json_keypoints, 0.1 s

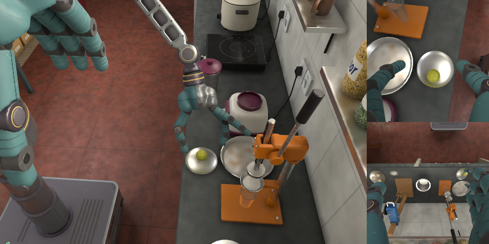R 575 -309 722, 0 0 -100, 0 100 0, 202, tips 0 -119 232, 37 116 235, 0 116 235, -37 116 235. L 819 91 121, 22 -57 -79, -97 -22 -12, 125, tips 0 85 232, 37 -164 207, 0 -68 235, -37 -163 208. Camera 794 -601 1024, -6 66 -75, 100 7 -1
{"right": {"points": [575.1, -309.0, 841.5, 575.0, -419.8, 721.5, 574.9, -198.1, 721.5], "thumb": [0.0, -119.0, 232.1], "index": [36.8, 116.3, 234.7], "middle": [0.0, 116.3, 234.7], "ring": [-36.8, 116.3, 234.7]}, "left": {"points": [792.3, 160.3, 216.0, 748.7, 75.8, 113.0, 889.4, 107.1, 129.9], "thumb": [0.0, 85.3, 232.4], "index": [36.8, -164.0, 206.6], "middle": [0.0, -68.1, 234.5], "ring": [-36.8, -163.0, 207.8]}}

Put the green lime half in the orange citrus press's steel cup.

{"right": {"points": [575.1, -309.2, 841.5, 575.1, -420.0, 721.4, 575.0, -198.3, 721.5]}, "left": {"points": [794.4, 177.1, 217.5, 748.7, 105.0, 112.2, 873.6, 116.4, 125.8], "thumb": [0.0, 75.3, 231.4], "index": [36.9, -164.1, 206.5], "middle": [0.0, -56.1, 234.5], "ring": [-36.9, -164.7, 206.3]}}
